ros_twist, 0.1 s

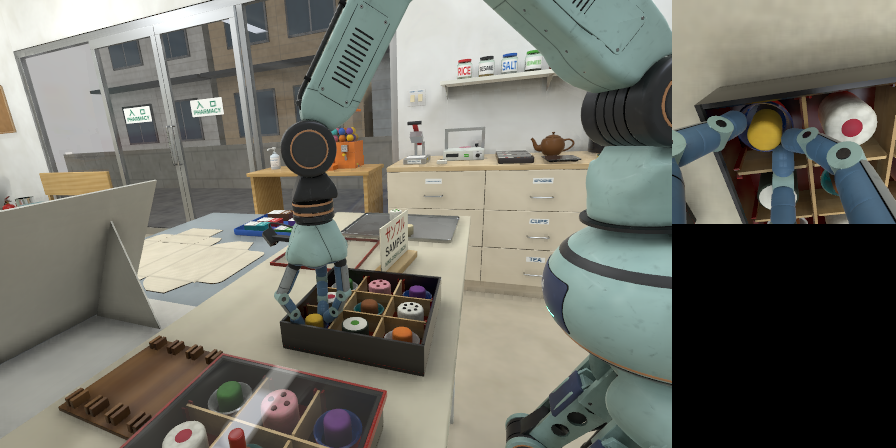R 415 222 41, -1 0 -100, -62 -79 1, 22, tips 0 -41 146, 7 2 147, -8 4 147. Base. Camera 196 653 320, 38 -88 -27, -92 -38 -7

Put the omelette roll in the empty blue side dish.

twist: {linear: {x: 0.000, y: 0.000, z: 0.000}, angular: {x: 0.00, y: 0.00, z: 0.00}}
gripper: {position: 0.025}
thumb: {thumb_x: 0.000, thumb_y: 0.009, thumb_z: 0.000}
index: {index_x: 0.002, index_y: 0.024, index_z: -0.004}
middle: {middle_x: 0.011, middle_y: -0.005, middle_z: -0.009}
cmd_vel: {linear: {x: 0.000, y: 0.000}, angular: {z: 0.00}}
